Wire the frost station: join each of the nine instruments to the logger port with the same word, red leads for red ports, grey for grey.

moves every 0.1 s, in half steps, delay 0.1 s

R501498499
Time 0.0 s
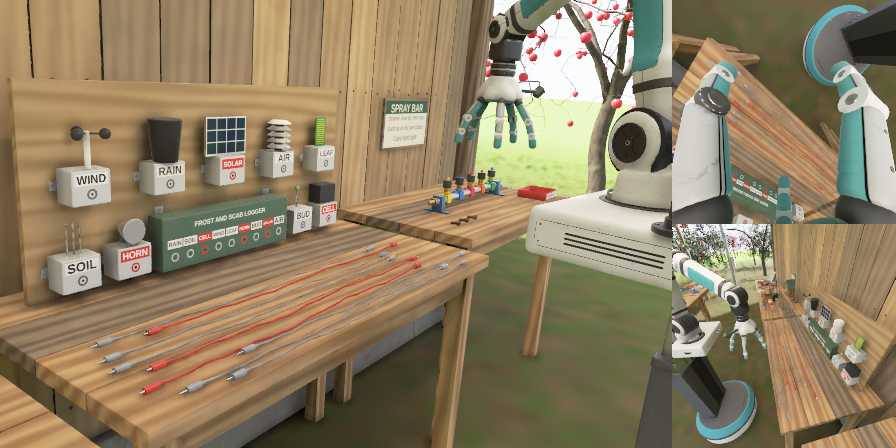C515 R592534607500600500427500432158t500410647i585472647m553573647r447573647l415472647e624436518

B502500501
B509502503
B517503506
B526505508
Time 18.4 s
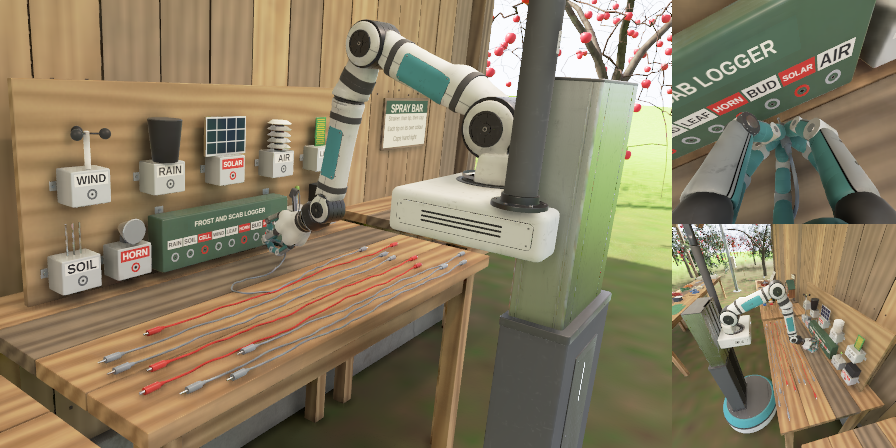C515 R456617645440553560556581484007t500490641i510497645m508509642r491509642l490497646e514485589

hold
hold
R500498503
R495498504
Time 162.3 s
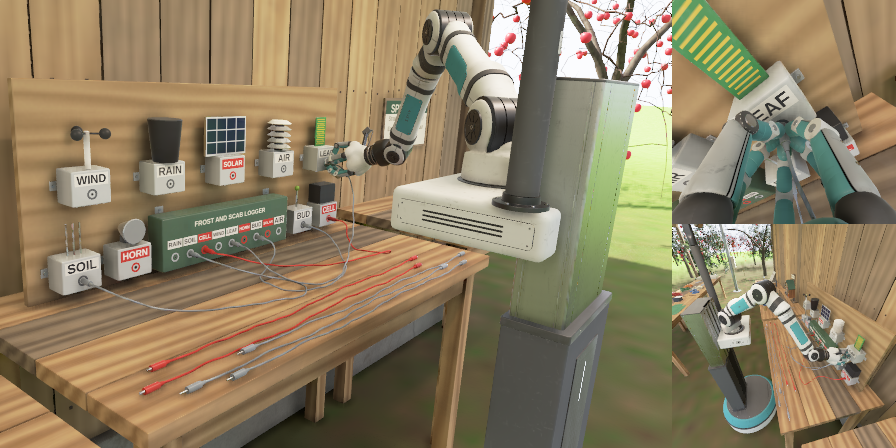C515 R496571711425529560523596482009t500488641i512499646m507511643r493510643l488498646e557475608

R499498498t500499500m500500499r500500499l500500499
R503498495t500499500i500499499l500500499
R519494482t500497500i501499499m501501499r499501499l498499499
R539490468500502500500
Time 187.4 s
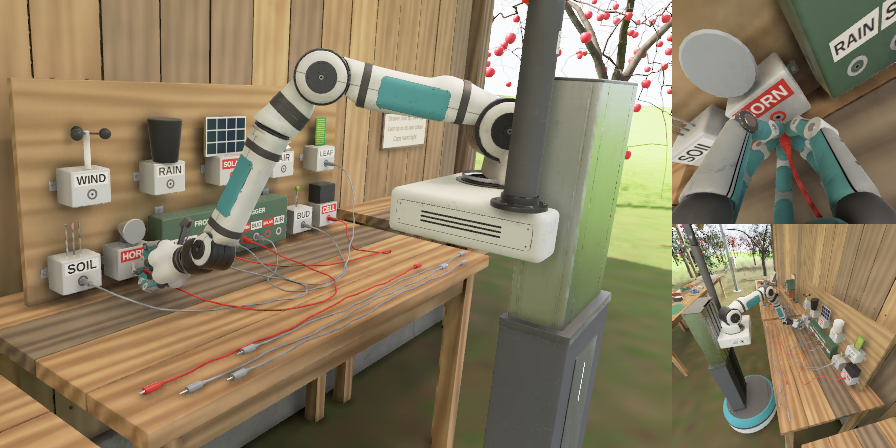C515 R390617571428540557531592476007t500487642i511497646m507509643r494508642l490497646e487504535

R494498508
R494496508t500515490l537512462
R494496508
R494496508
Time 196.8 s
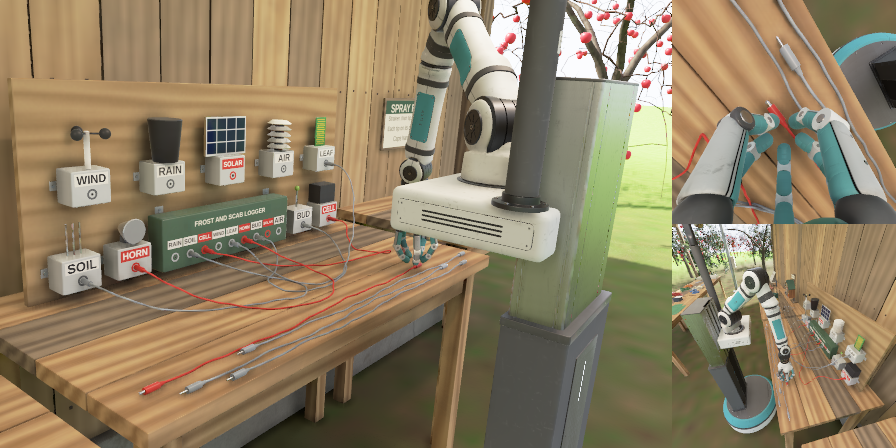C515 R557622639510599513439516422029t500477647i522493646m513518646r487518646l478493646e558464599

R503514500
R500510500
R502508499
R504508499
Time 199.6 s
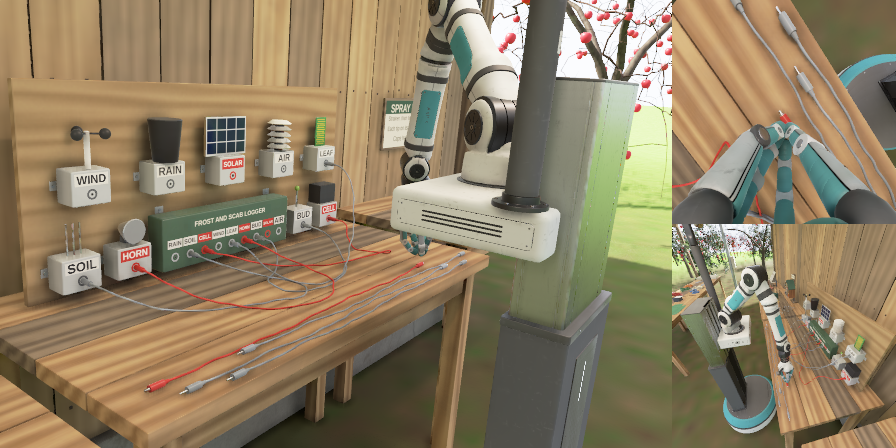C515 R560616644519595524442530425012t500491649i508500651m509514647r491514647l492500651e557461596

R491484486500502503500t500497497i506495498m498497499r501497499l497496496
R483474473495502507500t500494498i508495497m501500499r498501499l492496497
R474476462492502509500t500492498i510496496m504504498r496504498l490496496
R470486457490502510500t500490499i511496498m506507499r494507499l489496498
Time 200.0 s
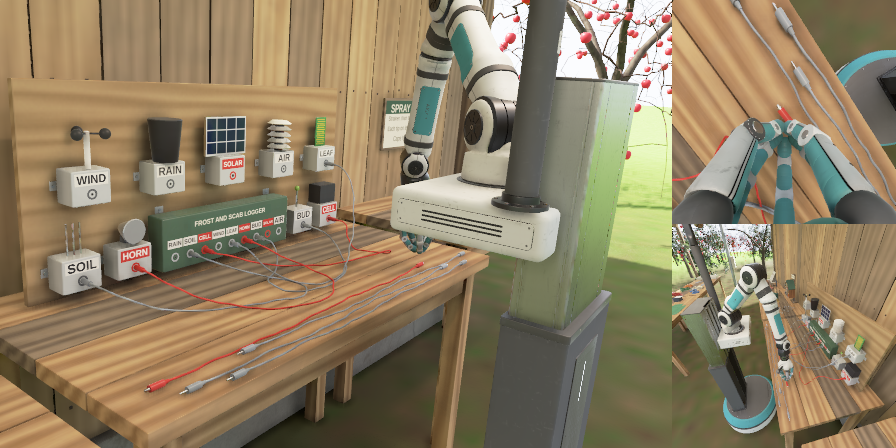C515 R558614641517596522440528425011t500487647i511497649m508511647r492511647l489497648e557458593

R468496459489498509500
R474502462487496506500
R483508473
R490514485
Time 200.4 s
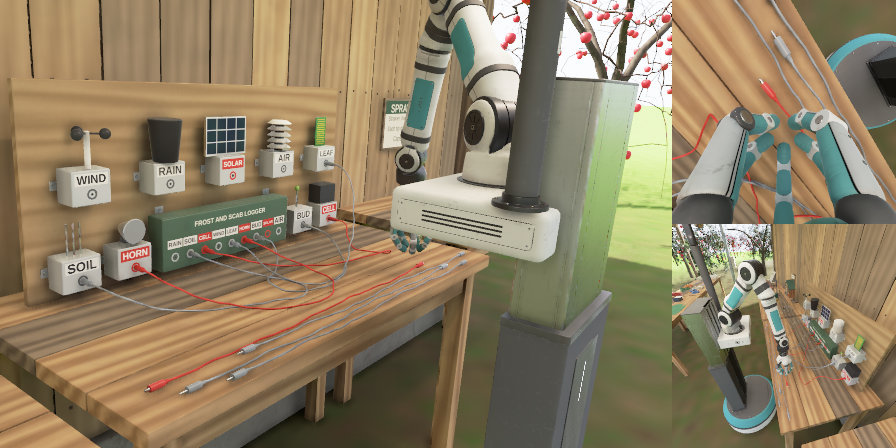C515 R551612633511598515439518423028t500477646i521493647m513518646r487517646l479493646e556455590

R496512493
R500506497
hold
hold
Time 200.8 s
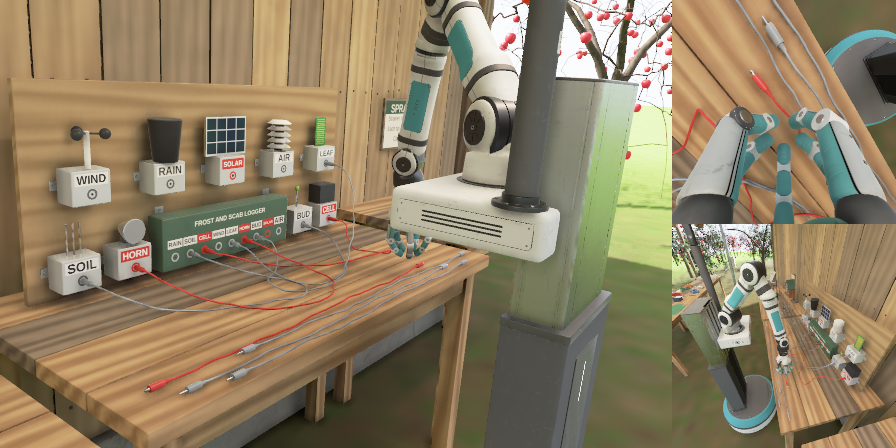C515 R550614631511599513439517422029t500477646i522493647m514518646r487518646l479493646e554457591

hold
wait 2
R517510517498498501500
R533522537498494501500
R540528545
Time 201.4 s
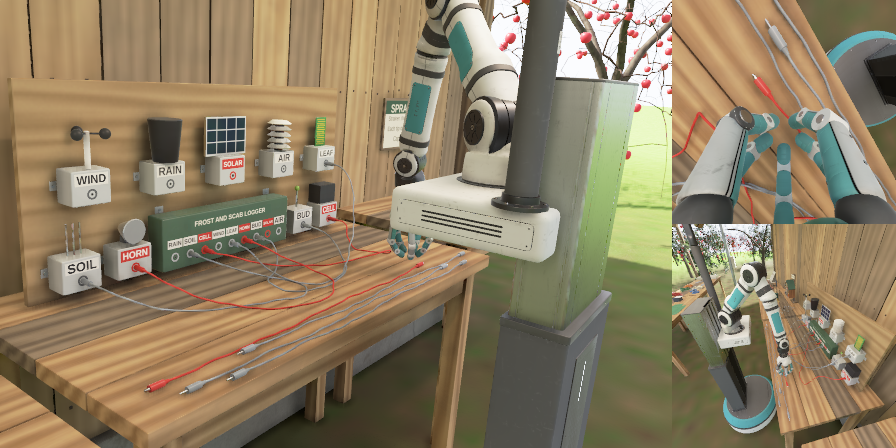C515 R552616633510599513440516422029t500477646i522493647m514518646r487518646l479493646e555458592

R536528543501496502500
R527526532
R515524518500498500500
R506520508
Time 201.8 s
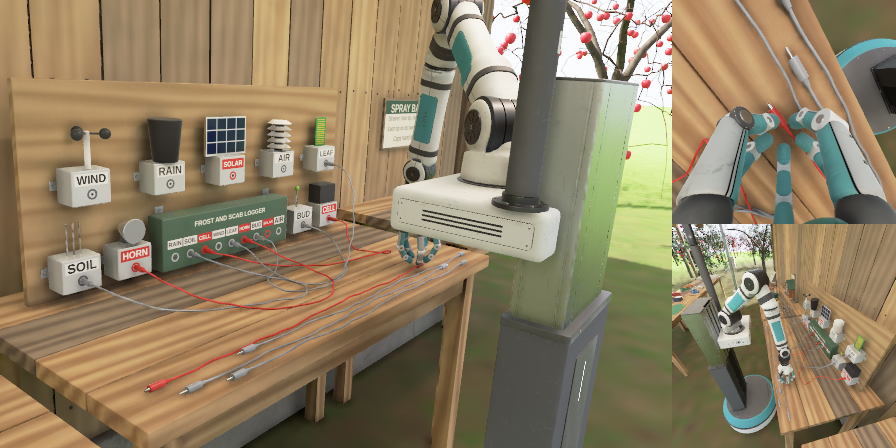C515 R559623642509599513442516420029t500477646i522493647m514518646r487518646l479493646e560464600

R503514503
R502510499
R503510497
R504510499
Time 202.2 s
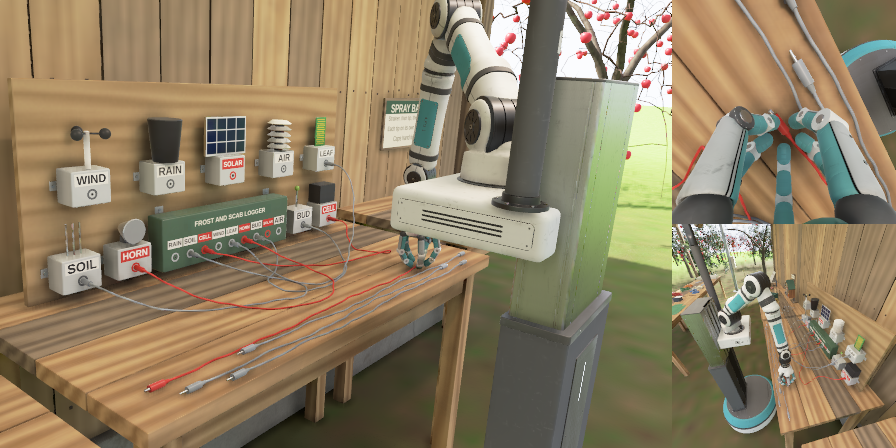C515 R559625643509599514443516420029t500478645i522493647m514518646r487518646l479493646e560467602

R504510502t500498502
R505510503500500500500t500497503
R507510505502500499500t500496503i498500500m499499500r501499500l501500500
R508512504505500496500t500499503i495501500m497496500r503497500l504501500
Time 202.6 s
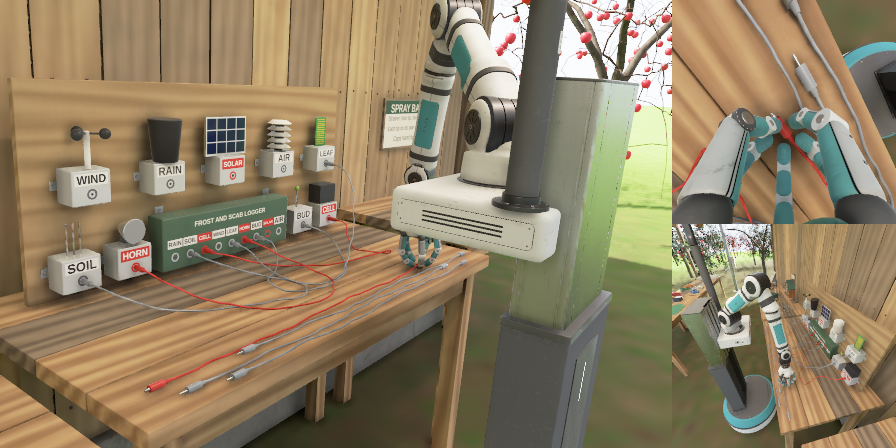C515 R560625644510598515443518420026t500483644i522493647m514518646r487518646l479493646e560467603

R508512504506500495500t500499503
R508510504508500494500t500497501i495502500m497496500r503496500l504501500
R507506505509500495500i495502500m497496500r502496500l504501500
R507504505509500495500i495502499m499499500r499501500l504501500
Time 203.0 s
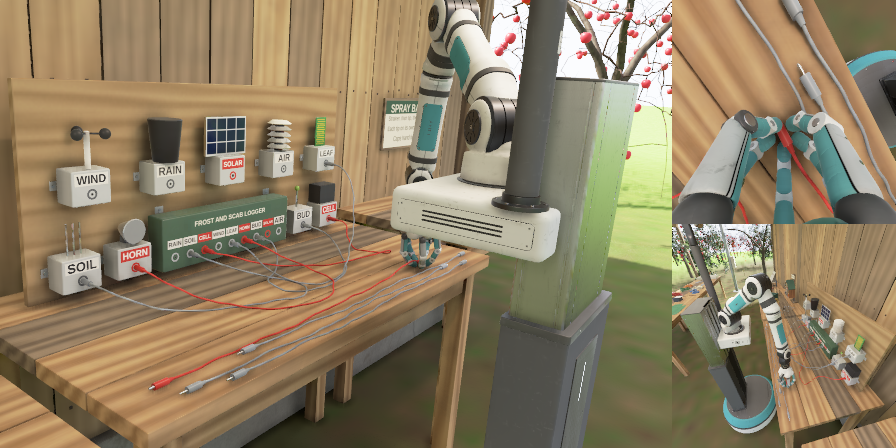C515 R562626645514597520444525421020t500480646i517494647m510514646r490514646l482494646e559468603

R505502506508500494500i494502500m501502501r498503501l504502500
R504498505506500495500i495502500m502503501l504502500
R503494503i495502500l505502500
R503490500t500505498i493502496m497496498r502496498l506502496
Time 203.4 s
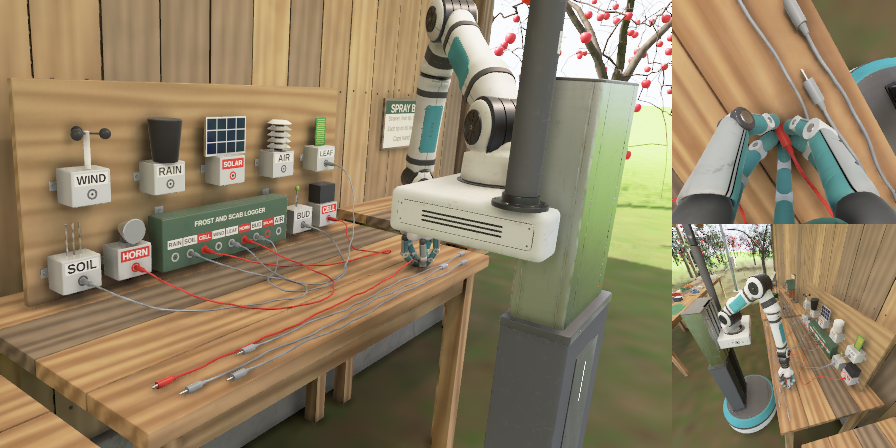C515 R562626647517595525445530422022t500478647i512497648m509513646r490515646l486496647e558469603

R502488499t500516491i478507483m487482486r512482487l522506484
R502486499t500526484i466510468m479471473r521472474l534510470
R502486499t500524483i463511463m479471469r521472470l537511465
R502482499t500519487m481474472r520474473l537511465
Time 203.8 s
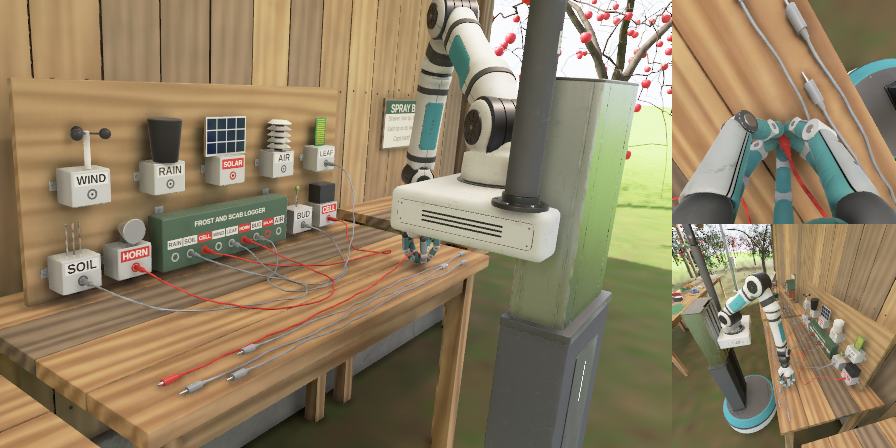C515 R563624647518595525445531422007t500487642i509497646m506508643r492509643l488497645e558467602

R500478497i464512464
R499470496i465512465r520475474
R499464496m481475473
R499474496
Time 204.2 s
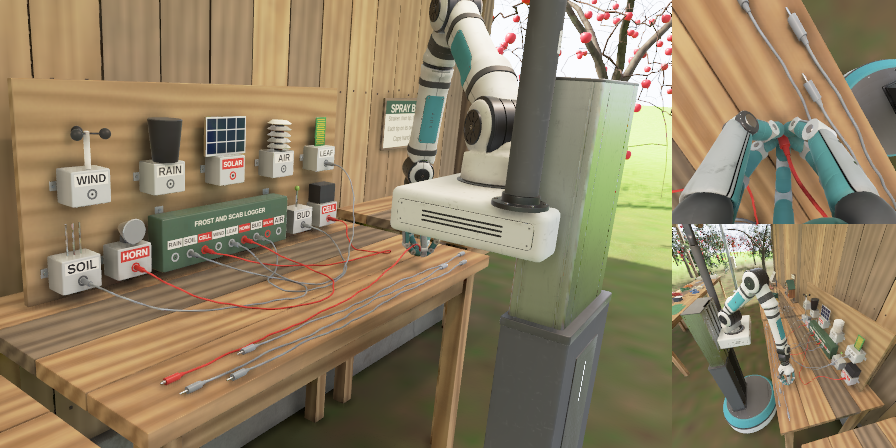C515 R562618647517595525445531422007t500487642i509497645m506508643r492509642l488497645e559463599

R500490497
hold
hold
R486472499503496503500
R467446498505490506500
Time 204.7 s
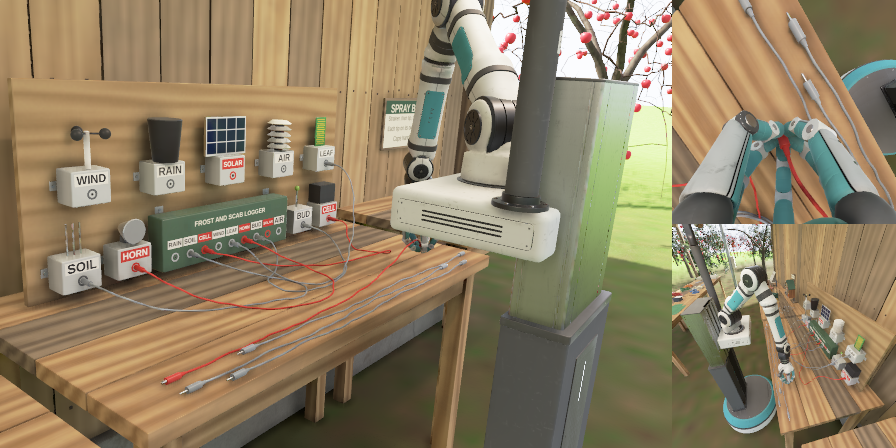C515 R562616646518595525445531422007t500488642i509497645m506508643r492509642l488497645e559461597

R454446494505482512500t500518487l538510464
R447458492503476516500
R442464493503474519500
R426470492505464525500
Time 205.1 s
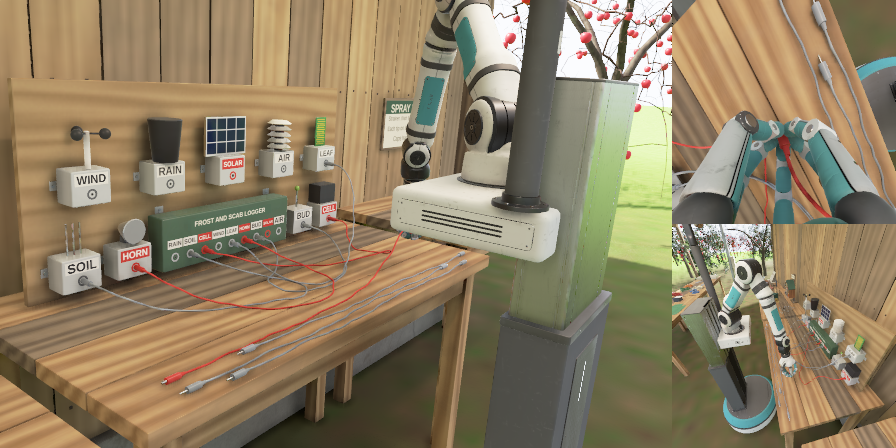C515 R552606646507595530453529417007t500487642i509497645m506508643r492509642l488497645e559453588

R409478487506456529500
R415488488508460525500
R431496489508468519500
R441498492508472516500
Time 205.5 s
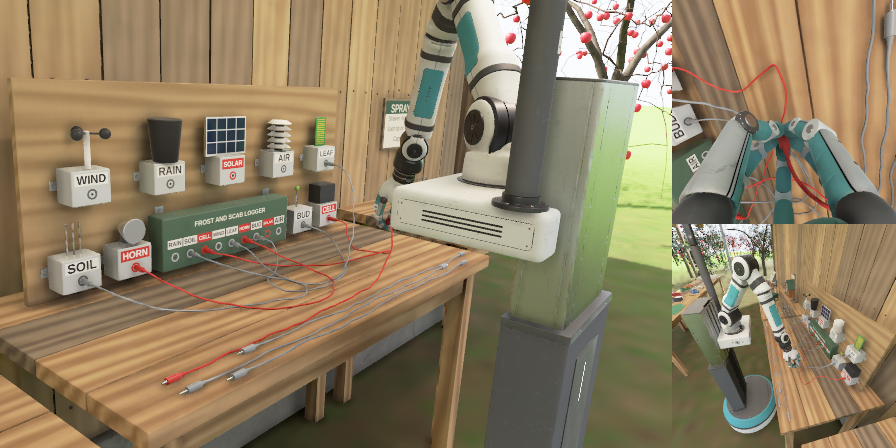C515 R534601644481593532473526407007t500487642i509497645m506508643r492509642l488497645e558450584

R437500490511470517500
R417506488518462519500
R400510489526456522500
R390514495533454522500t500517488i464512464m481476474r519476475l538510463
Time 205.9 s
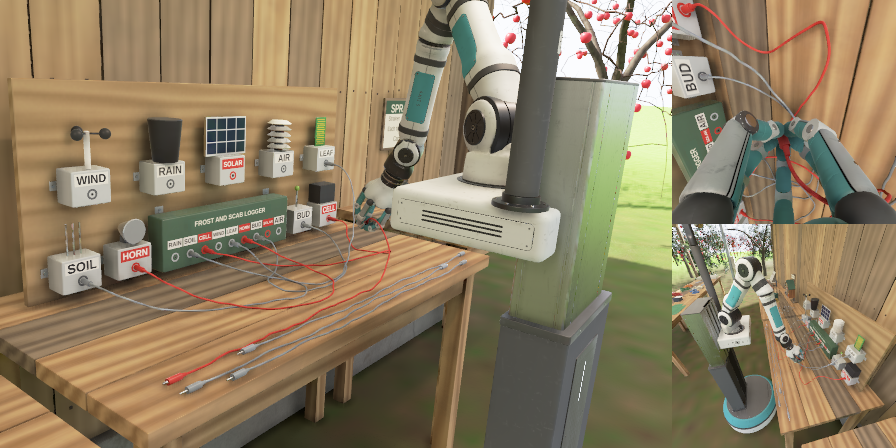C515 R518601642462586534492533406007t500487642i509497645m506508643r492509642l488497645e555453586

R386520501541454518500
R387524508548458514500
R392528517553464513500
R397534526555470509500
